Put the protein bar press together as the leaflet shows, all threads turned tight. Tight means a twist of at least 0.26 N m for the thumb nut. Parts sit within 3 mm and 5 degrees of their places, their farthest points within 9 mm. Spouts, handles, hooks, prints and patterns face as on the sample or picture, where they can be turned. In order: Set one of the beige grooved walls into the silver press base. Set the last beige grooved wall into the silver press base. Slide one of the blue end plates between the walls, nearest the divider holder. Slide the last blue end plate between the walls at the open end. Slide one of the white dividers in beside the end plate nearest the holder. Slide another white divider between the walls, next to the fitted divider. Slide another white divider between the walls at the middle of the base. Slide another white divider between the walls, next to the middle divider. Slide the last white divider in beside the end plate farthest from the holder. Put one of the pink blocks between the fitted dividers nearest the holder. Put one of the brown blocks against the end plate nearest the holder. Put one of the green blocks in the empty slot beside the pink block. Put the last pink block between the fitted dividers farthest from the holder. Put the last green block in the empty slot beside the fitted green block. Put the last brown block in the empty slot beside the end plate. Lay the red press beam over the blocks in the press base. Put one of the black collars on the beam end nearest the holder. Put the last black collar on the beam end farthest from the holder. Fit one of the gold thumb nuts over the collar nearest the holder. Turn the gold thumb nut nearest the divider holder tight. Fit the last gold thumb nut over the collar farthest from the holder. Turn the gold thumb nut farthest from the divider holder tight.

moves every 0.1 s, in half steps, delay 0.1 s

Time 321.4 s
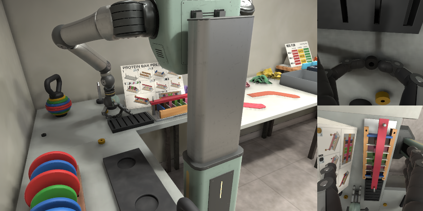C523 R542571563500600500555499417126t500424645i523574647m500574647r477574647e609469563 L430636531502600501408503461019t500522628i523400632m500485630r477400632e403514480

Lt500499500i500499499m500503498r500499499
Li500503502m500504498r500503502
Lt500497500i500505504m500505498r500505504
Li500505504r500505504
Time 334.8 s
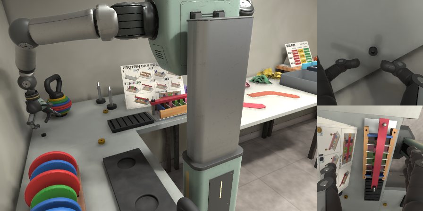C523 R542571563501600500555499417126t500424645i523574647m500574647r477574647e609469563 L348621485502600503472504404034t500527629i523400631m500475631r477401632e391508437

L500510498
L502502498500500502500
hold
hold
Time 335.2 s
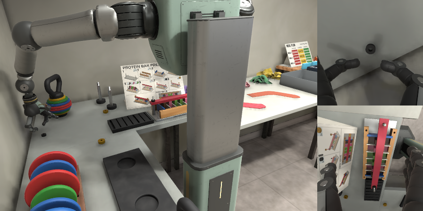C523 R542571563501600500555499417126t500424645i523574647m500574647r477574647e610469563 L346624485501600504474504403034t500527629i523400631m500475631r477401632e391509439

hold
L504496499
L506496499
L506496501
hold
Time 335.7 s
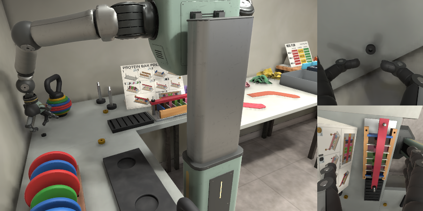C523 R542571563501600500555499417126t500424645i523574647m500574647r477574647e609469563 L346624485501600504474504403034t500527629i523400631m500475631r477401632e391509438

L504496499
hold
hold
L504504499
L504514499
